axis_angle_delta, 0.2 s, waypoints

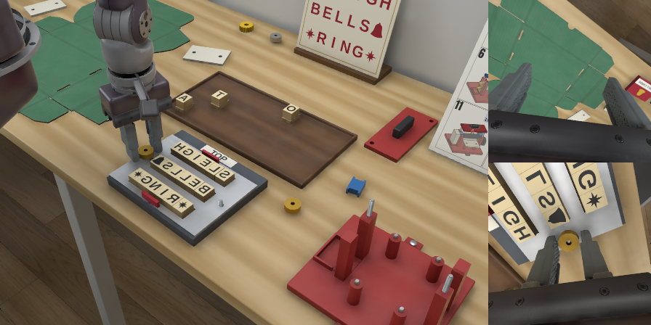R 314 -200 838, 0 0 -100, -79 62 1, 30. L 459 199 1052, 0 0 -100, 0 100 0, 94. Base. Camera -277 -563 1396, 71 23 -66, 30 -95 -1

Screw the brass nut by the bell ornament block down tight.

right position: -0.1 0.3 -0.1; rotation: 0.00 0.00 1.00 23.0
left position: 0.0 0.0 0.0; rotation: 0.79 -0.62 -0.01 0.1
base: 0.0 0.0 0.0
